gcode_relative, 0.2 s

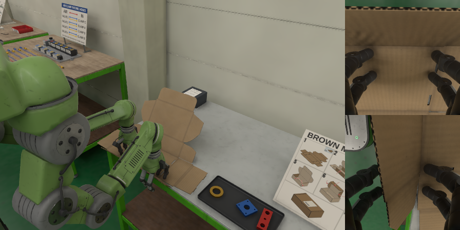R 431 -130 817, 5 1 -100, 99 10 5, 59, tips 19 -37 146, 18 37 147, -18 38 146, -18 -38 147. L 465 58 820, 4 0 -100, -10 99 0, 79, tips 18 47 146, 18 -48 147, -18 -47 147, -18 48 147. Base. Camera -73 -672 1614, 63 56 -54, 67 -75 0

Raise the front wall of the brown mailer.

T1 G91 G1 X-7.8 Y1.1 Z-0.2 A-0.2 B-0.3 C-0.8 S58.8
T2 G91 G1 X-3.5 Y0.7 Z0.8 A0.0 B-0.1 C-1.4 S78.3
